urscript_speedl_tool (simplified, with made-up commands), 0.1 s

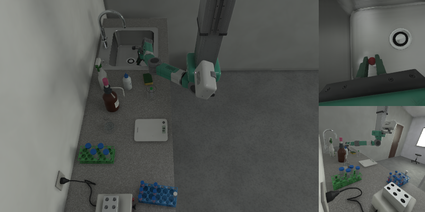R -190 1498 1499, -40 91 -8, -19 1 98, 20. Base. Camera 2329, 0 82 57, 100 0 0

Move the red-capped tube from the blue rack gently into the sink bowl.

speedl(in_tool([0.024, 0.000, 0.084, -0.03, -0.01, -0.01]), a=5)
rq_move(223)
set_base([0.000, 0.000, 0.00])
